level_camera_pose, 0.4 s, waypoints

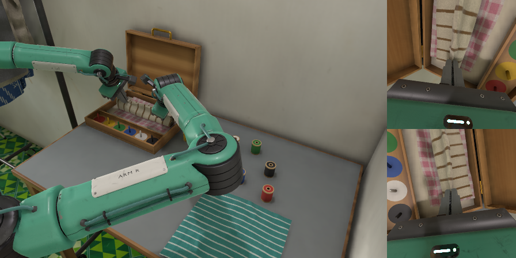R -105 609 888, -16 82 55, 46 -43 77, 2. L -266 610 985, 15 90 41, -46 43 -78, 2. Base. Camera 676, 0 61 79, 100 0 0
R474652472484582555546457577002 L433653496515590541454543422002 B500500500

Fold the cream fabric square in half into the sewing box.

R471656468480586548548466581000 L431656492510594533452534419001
